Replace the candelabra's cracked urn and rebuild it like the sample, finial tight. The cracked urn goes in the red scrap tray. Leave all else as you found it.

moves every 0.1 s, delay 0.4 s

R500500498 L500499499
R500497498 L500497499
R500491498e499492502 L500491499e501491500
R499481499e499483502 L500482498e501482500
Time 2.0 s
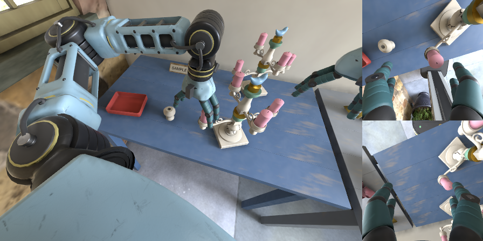C555 R598570318500600500420500561112t519434631i519566631m481566631r481434631e596526242 L510585321500600500580500439112t519566631i519434631m481434631r481566631e436542335

R499472499e499474502 L500472498e501474500
R499466498e498470502 L500466498e502470500
R500466498e498470502 L500465499e502470500
R500467498e498471502 L500467499e501470500
R500470499e498473502 L500470499e501471500
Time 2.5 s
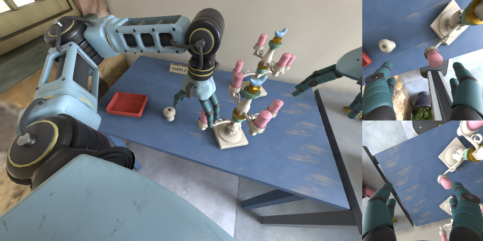C555 R598569318500600500420500561112t519434631i519566631m481566631r481434631e596525242 L510585321500600500580500439112t519566631i519434631m481434631r481566631e436540335

R500474499e499474501 L500475499e500473500
R500482498e501478501 L500482499e500478500
hold
hold
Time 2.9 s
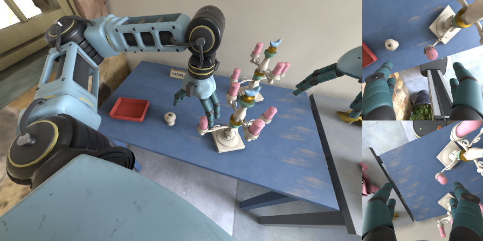C555 R598568318500600500420500561112t519434631i519566631m481566631r481434631e595526243 L511583321500600500580500439112t519566631i519434631m481434631r481566631e436541335

hold
hold
B500499502
L499498498 B499497510
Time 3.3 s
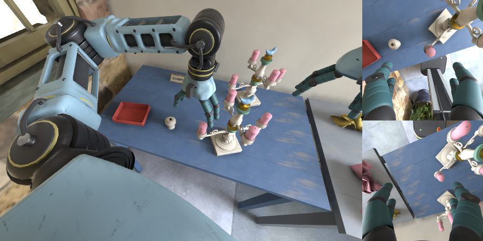C555 R598569318500600500421500561112t519434631i519566631m481566631r481434631e596526242 L511585321500600500580500439112t519566631i519434631m481434631r481566631e436542335

B499493523
B498489537
L500499498 B497486549
B497483558
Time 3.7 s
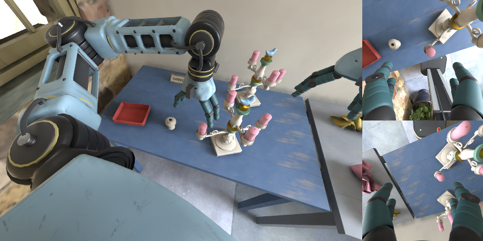C555 R598570318500600500421500561112t519434631i519566631m481566631r481434631e596526242 L510585321500600500580500439112t519566631i519434631m481434631r481566631e436542335

B497480567
B497478573
B496477578
B496477579
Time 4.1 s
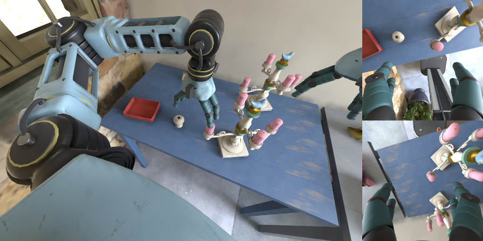C555 R598570318500600500420500561112t519434631i519566631m481566631r481434631e596526241 L510585321500600500580500439112t519566631i519434631m481434631r481566631e438542337

B496477579
B497478576
R500499499 B497479571
B497481564
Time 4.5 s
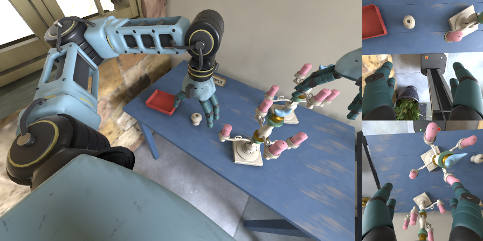C555 R598570318500600500420500561112t519434631i519566631m481566631r481434631e596526242 L510585321500600500580500439112t519566631i519434631m481434631r481566631e436542335

B497484555
B498487544
B498491531
B499495518
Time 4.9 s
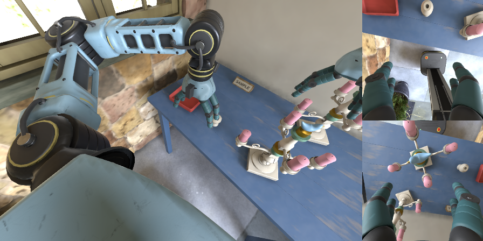C555 R598570318500600500420500561112t519434631i519566631m481566631r481434631e596526241 L510585321500600500580500439112t519566631i519434631m481434631r481566631e438542337

hold
hold
hold
hold
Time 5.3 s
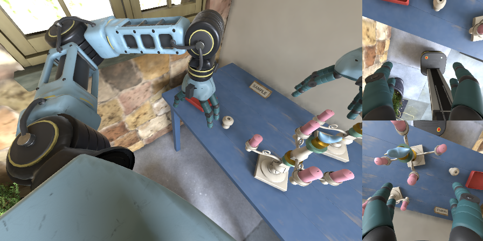C554 R598569319500600500420500561112t519434631i519566631m481566631r481434631e596526243 L510585321500600500580500439112t519566631i519434631m481434631r481566631e436542335

hold
R500499497500505500500t500509500i500491500m500491500r500509500
R500499497500511500500t500512500i500488500m500488500r500512500
R501498496500522500500t500511500i500489500m500489500r500511500
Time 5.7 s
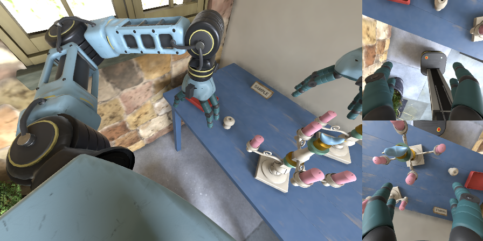C555 R598570318500600500420500561112t519434631i519566631m481566631r481434631e596526242 L510585321500600500580500439112t519566631i519434631m481434631r481566631e436542335

R501496496501533500500t500511499i500490499m500490499r500510499
R502495494501545500500t500511500i500489500m500489500r500511500
R502494493501553500500t500511500i500489500m500489500r500511500e501494497
R503494493500557501500t500511500i500489500m500489500r500511500e499492496
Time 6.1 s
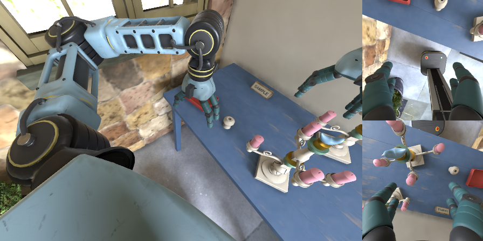C555 R598569318500600500423500564101t519442632i519559632m481559632r481441632e596526242 L510585321500600500580500439112t519566631i519434631m481434631r481566631e436542335

R502494493500559501500t500505500i500491500m500491500r500509500e499492496
R502495492500559500500t500504500i500496500m500496500r500504500e500493496
R502495491500559500500t500501500e501493494
R501495490500559500500t500507499i500491499m500491499r500509499e501493493
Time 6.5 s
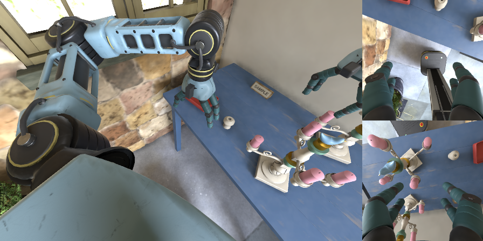C555 R598568317500600500466500594071t519457631i519545631m481545631r481455631e597525241 L510585321500600500580500439112t519566631i519434631m481434631r481566631e436542335

R501495489500560500500t500501500i500499500m500499500r500501500e502492492
R500496488500560500500t500506499i500490499m500490499r500510499e502492491
R500496487500559500500t500498500i500502500m500502500r500498500e503492489
R500497485500559500500e503491488
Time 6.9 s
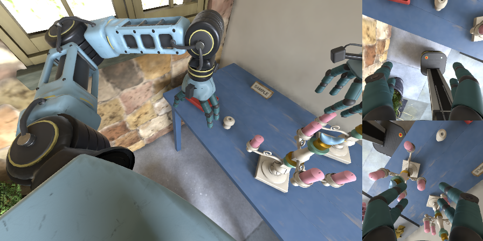C555 R599566315500600500532500595061t519462631i519539631m481539631r481461631e597522239 L510585321500600500580500439112t519566631i519434631m481434631r481566631e436542335

R499496483500559501500e503490486
R498497481500560501500e504489483
R497498478500560500500e504488481
R495500475500560500500e505488478
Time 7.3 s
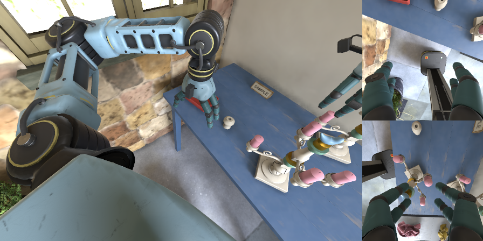C555 R599565312500600500580500560050t519467631i519533631m481533631r481467631e598519235 L510585321500600500580500439112t519566631i519434631m481434631r481566631e436542335

R494501472500559500500e505488475
R493502470500554501500e504488474
R493502470500548501500
R494502475500537501500
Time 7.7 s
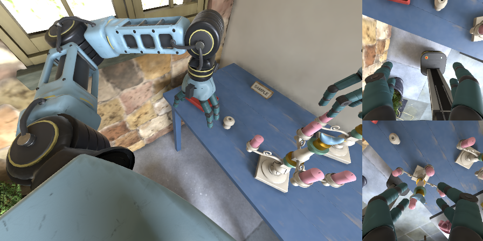C555 R599565307500600500600500497057t519464631i519537631m481537631r481463631e599515229 L510585321500600500580500439112t519566631i519434631m481434631r481566631e436542335

R495501482499526500500
R497501489499515500500
hold
hold
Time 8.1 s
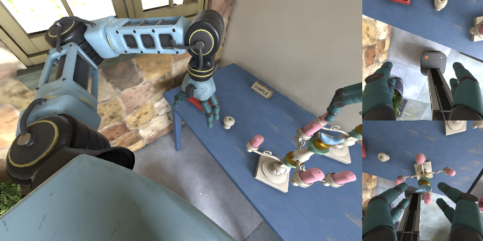C555 R597565296500600501575500434057t519464631i519537631m481537631r481463631e601511220 L510585321500600500580500439112t519566631i519434631m481434631r481566631e436542335

hold
hold
hold
hold
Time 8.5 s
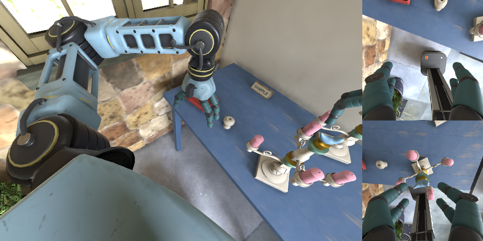C554 R596566293500600500562500422057t519464631i519537631m481537631r481463631e601509216 L510585321500600500580500439112t519566631i519434631m481434631r481566631e436542335

R499499498
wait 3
R500503499
R500507500500501500500
R500515500500503500500
R499521500500505500500
R499527500500506500500
R499529499500506500500
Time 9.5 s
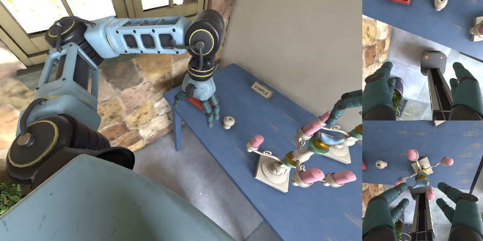C554 R596566293500600500562500422057t519464631i519537631m481537631r481463631e602509216 L510585321500600500580500439112t519566631i519434631m481434631r481566631e436542335

R499529499501505500500e503506504
R500527499
R499523499
R499519499t500506500i500494500m500494500r500506500
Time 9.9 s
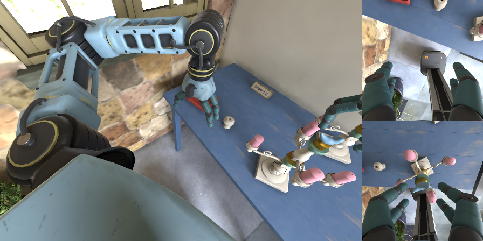C555 R596572293500600500558500419057t519464631i519537631m481537631r481463631e603511217 L510585321500600500580500439112t519566631i519434631m481434631r481566631e436542335

R499513499500500500500t500512500i500488500m500488500r500512500
R500509499t500512500i500488500m500488500r500512500
Rt500512500i500488500m500488500r500512500
Rt500512500i500488500m500488500r500512500
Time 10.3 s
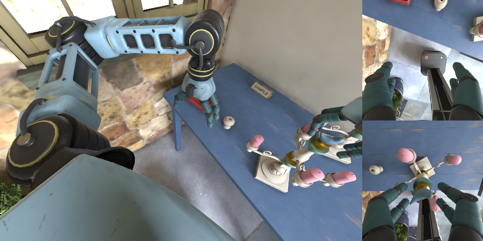C555 R596581293500600500555500416057t519464631i519537631m481537631r481463631e604513218 L510585321500600500580500439112t519566631i519434631m481434631r481566631e436542335

Rt500511500i500488500m500488500r500512500
Rt500502500i500495499m500495499r500505499
Rt500503500i500496500m500496500r500504500
Ri500497499m500497499r500503499
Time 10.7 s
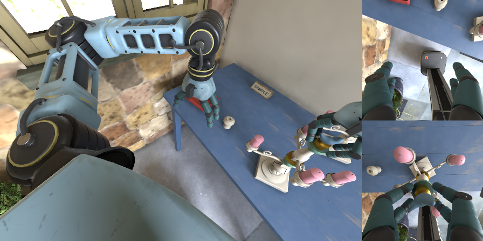C555 R596585294500600500555500416032t519477631i519525631m481525631r481475631e604514219 L510585321500600500580500439112t519566631i519434631m481434631r481566631e436542335

Rt500508497i500489496m500489496r500511496
Rt500512495i500482492m500482492r500518492
Rt500509496i500487495m500487495r500512495
Ri500490496m500490496r500509497
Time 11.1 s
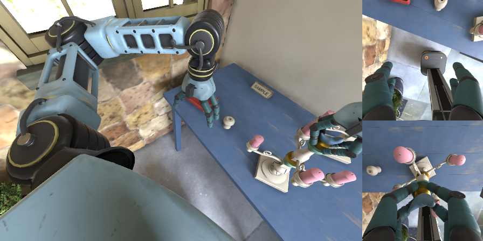C555 R596585294500600500555500416015t519485631i519515631m481515631r481485631e604514219 L510585321500600500580500439112t519566631i519434631m481434631r481566631e436542335

hold
hold
Rr500508496
hold
hold
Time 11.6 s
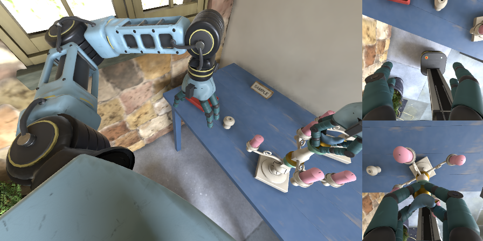C555 R596585294500600500555500416006t519489630i519511630m481510630r481491629e604514219 L510585321500600500580500439112t519566631i519434631m481434631r481566631e436542335

hold
R499498499500476500500
R499498499500451500500e505508500
R500498499500431500500
R500499499500429500500
R500499499500448500500t499508497i500486494m500489495r500511495e505508500
R499499499501471500500t499509496i500484493m500487494r500513494
Rt499508497i500487494m500489495r500511495
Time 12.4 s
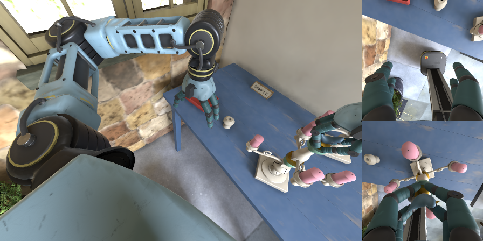C555 R596585294500600500578500437006t519489630i519511630m481510629r481491629e605516219 L510585321500600500580500439112t519566631i519434631m481434631r481566631e436542335

Rt500506497i500489495m500492496r500508496
hold
Rt499508497i500487494m500490495r500510495
R499498499500487500500t499510496i500484492m500487494r500513494
